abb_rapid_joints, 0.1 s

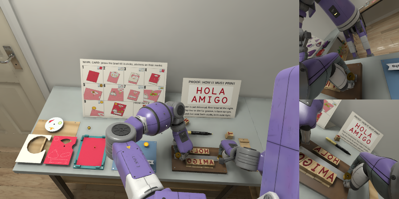R joints 72 41 -79 124 19 -86 81, 433 -80 43, 0 1 -100, 100 -2 0, 11, tips 16 28 124, 16 63 125, 6 45 63, -10 43 56. L joints 95 33 -93 78 114 -84 -108, 432 110 42, 1 -1 -100, 85 53 0, 11, tips 14 -28 124, 15 -65 125, 7 -44 67, -10 -41 60. Torso joints 458. Base. Camera -17 260 894, 67 -1 -74, 4 -100 5
T_ROB_R: MoveAbsJ [71.9,40.6,-79.3,123.9,19.1,-86.2,81.0], vmax, fine, tool0;
T_ROB_R: g_MoveTo 10.8;
T_ROB_R: Set_thumb [15.6,28.4,124.2];
T_ROB_R: Set_index [15.6,63.5,125.0];
T_ROB_R: Set_middle [6.3,44.9,62.9];
T_ROB_R: Set_ring [-9.9,42.8,55.7];
T_ROB_L: MoveAbsJ [95.2,33.0,-93.0,78.4,114.2,-83.8,-107.8], vmax, fine, tool0;
T_ROB_L: g_MoveTo 10.9;
T_ROB_L: Set_thumb [13.5,-28.5,124.1];
T_ROB_L: Set_index [14.9,-65.1,125.4];
T_ROB_L: Set_middle [6.8,-43.7,67.3];
T_ROB_L: Set_ring [-9.9,-41.4,59.8];
Set_torso [458.0];
Set_base [0.0,0.0,0.0];

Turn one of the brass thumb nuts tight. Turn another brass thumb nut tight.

T_ROB_R: MoveAbsJ [68.5,31.1,-75.4,119.8,15.1,-106.4,97.9], vmax, fine, tool0;
T_ROB_R: g_MoveTo 0.0;
T_ROB_R: Set_thumb [17.0,43.1,119.7];
T_ROB_R: Set_index [17.7,50.1,120.4];
T_ROB_R: Set_middle [6.3,45.0,62.9];
T_ROB_R: Set_ring [-9.9,42.6,55.8];
T_ROB_L: MoveAbsJ [98.3,25.7,-97.6,73.4,111.6,-94.4,-126.1], vmax, fine, tool0;
T_ROB_L: g_MoveTo 0.0;
T_ROB_L: Set_thumb [14.7,-30.2,123.9];
T_ROB_L: Set_index [15.9,-57.8,124.5];
T_ROB_L: Set_middle [6.7,-43.9,67.5];
T_ROB_L: Set_ring [-10.0,-41.3,59.9];
Set_torso [457.1];
Set_base [0.0,0.1,0.0];
